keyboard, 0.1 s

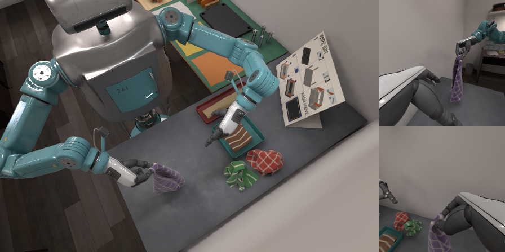R -155 644 168, 60 71 37, 52 0 -85, 0, tips 16 42 123, 17 52 124, 7 45 63. L 43 638 300, -56 82 13, 23 0 97, 71, tips 15 12 123, 16 -105 124, 6 -43 74. Base. Camera 1781, -4 90 44, 100 5 0

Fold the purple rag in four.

L> x1
